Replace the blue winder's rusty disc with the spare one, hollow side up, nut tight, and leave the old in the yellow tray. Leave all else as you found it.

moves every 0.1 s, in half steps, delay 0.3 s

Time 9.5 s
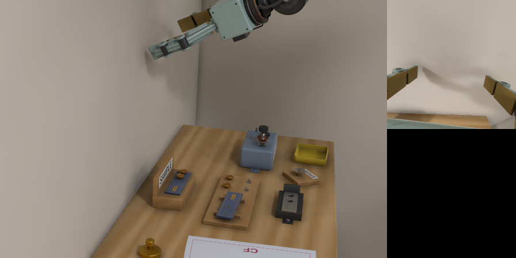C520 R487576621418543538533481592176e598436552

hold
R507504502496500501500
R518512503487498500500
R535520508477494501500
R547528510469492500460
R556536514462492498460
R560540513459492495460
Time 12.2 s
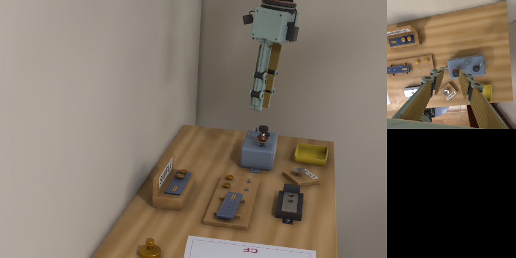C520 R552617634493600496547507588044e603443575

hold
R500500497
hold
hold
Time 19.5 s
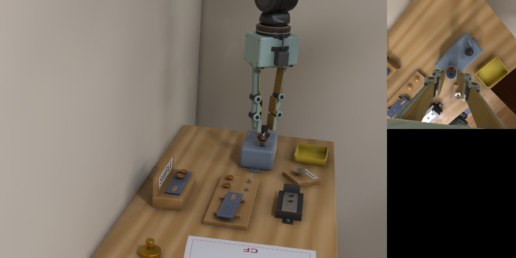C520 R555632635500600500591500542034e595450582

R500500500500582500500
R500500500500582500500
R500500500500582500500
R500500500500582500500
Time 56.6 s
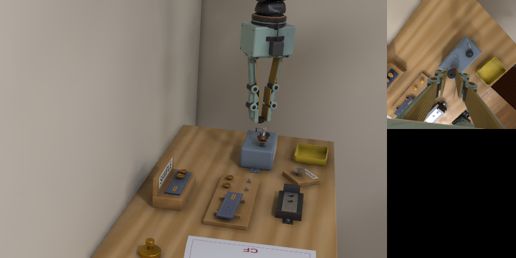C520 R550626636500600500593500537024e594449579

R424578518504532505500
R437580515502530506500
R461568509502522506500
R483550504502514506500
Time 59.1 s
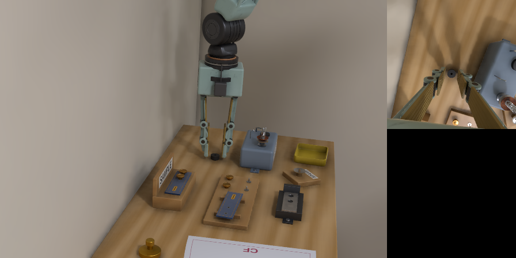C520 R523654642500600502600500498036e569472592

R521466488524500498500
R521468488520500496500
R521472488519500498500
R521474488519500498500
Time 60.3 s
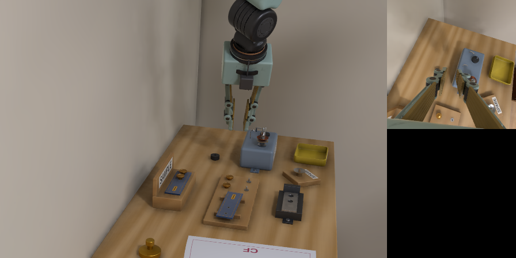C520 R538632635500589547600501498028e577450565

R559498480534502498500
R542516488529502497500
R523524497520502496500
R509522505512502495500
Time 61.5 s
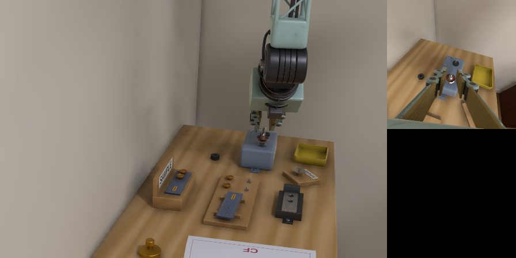C520 R554630629501566575600500498028e562457560

R500516510
hold
hold
R500500500500500500481
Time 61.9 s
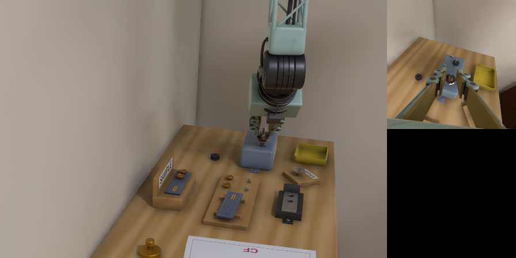C520 R554635633502566575600500498028e559462565

R500500500
hold
hold
hold
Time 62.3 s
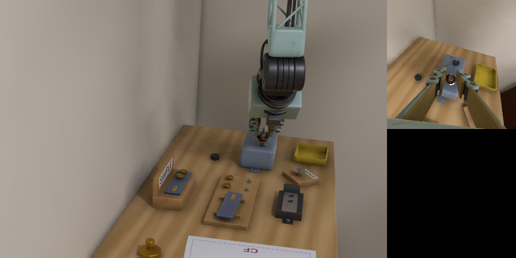C520 R554636633502566575600500498028e559463566

hold
R500484500500500500497
R500466500
R500452500
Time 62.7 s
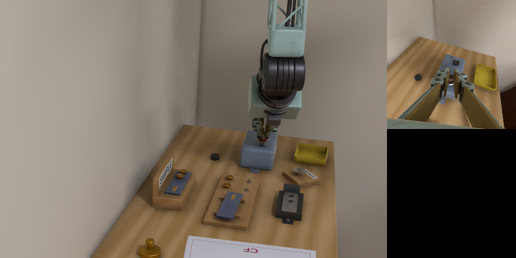C520 R554636633502566575600500498012e559463566

R498452501
R497454500
R492460496501498502500
R474488490501492502500
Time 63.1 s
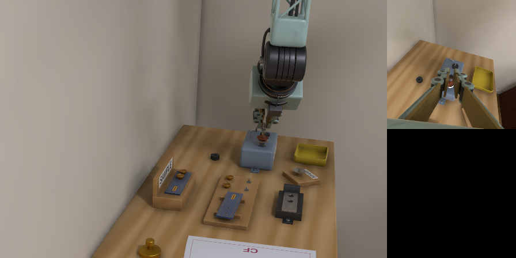C520 R554629633502566575600500498011e564457562

R453518484500486500500
R434544477502480499500
R422558471502474499500
R419570471500470500500
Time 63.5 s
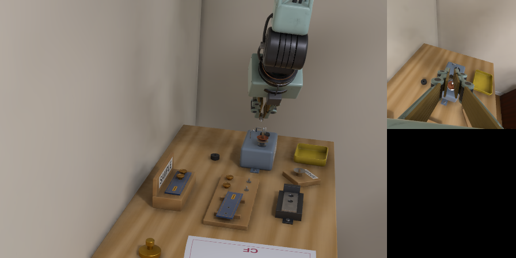C520 R551624632498566575600500502011e570451557

R423576473498470501500
R434578474500472503500
R445578478500474503500
R464568485497478503500
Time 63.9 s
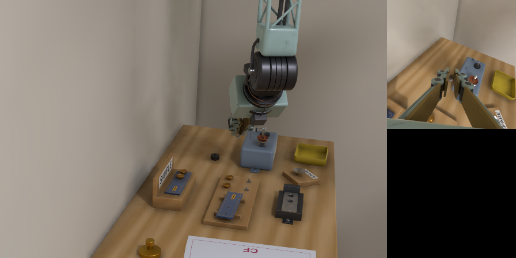C520 R535636626486565575598499519011e556461559

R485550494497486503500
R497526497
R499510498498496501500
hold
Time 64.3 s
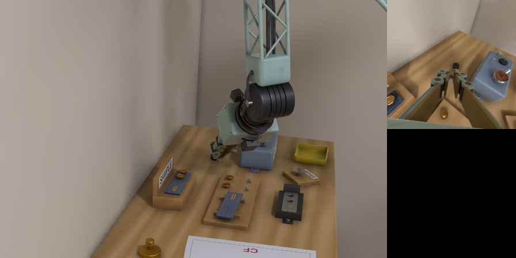C520 R525651623475565572594499534011e542476564

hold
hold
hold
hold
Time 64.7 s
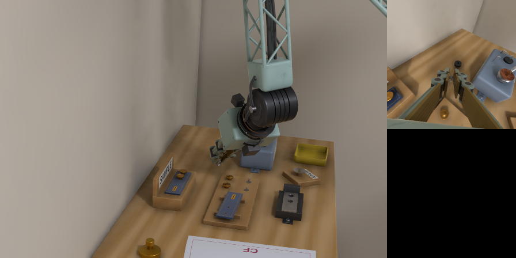C520 R525653622473565571593500536011e540480566

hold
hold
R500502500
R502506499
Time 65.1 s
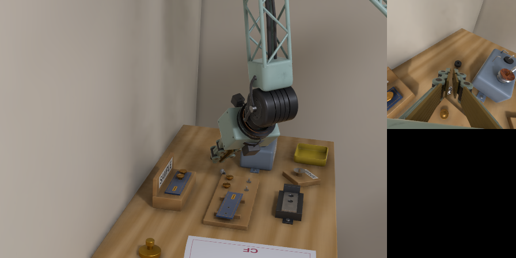C520 R525653623473565571593500536008e541480567

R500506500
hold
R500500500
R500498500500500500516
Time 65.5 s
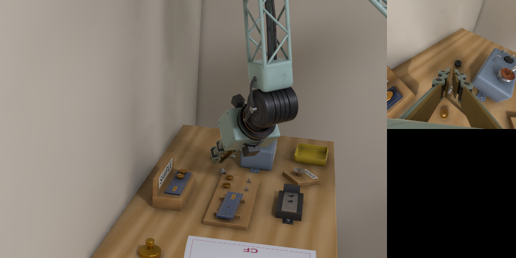C520 R525654622473566571593500536008e540480567

R502480496
R505458493500504500536
R521432493500514500500
R540420498500524500500
R568420506500530500500
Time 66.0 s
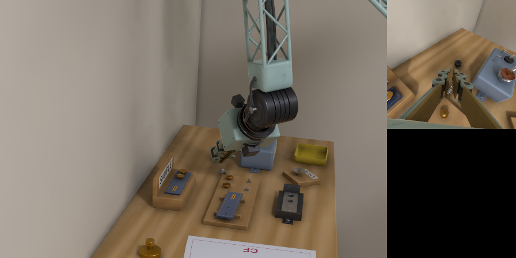C520 R525652622473565571593500536009e541479566

R586434517499534498500
R597454526500534497500
R597470529502532499500
R574492527502526499500
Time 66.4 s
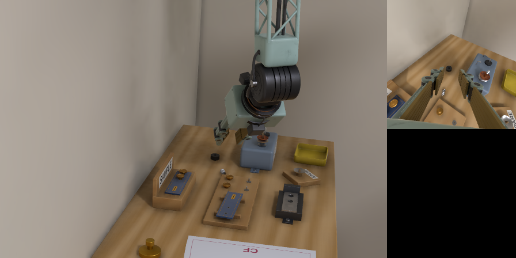C520 R533637622482565574597501523044e553464557

R546508521502518499500
R519512510
R508506504
hold
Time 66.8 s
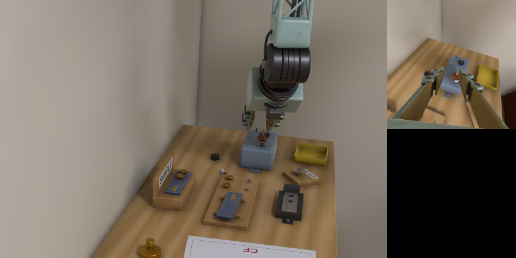C520 R552630627497566575600501502044e563457559

hold
R499508506
R500516513
R500522516
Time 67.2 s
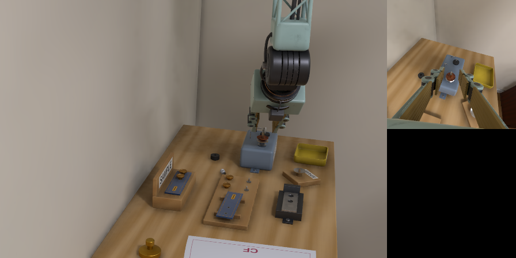C520 R554631628500566575600501499044e561458560

R501520514
R500518513
R500516513
hold
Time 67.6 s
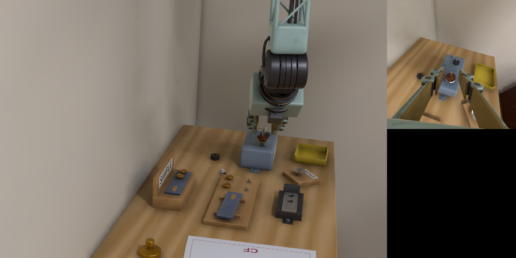C520 R554634631501566575600500499044e559461563

hold
hold
hold
R500500500500500500484
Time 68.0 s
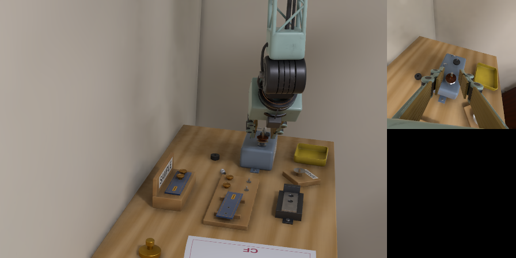C520 R554637633501566576600500499044e558464566

hold
hold
hold
hold
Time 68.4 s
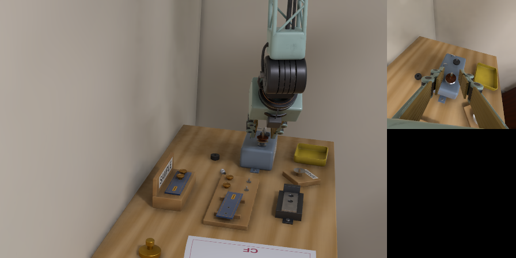C520 R554637633501565576600500499039e558464566

hold
R500482500500500500496
R500462500
R500452500
R500458500
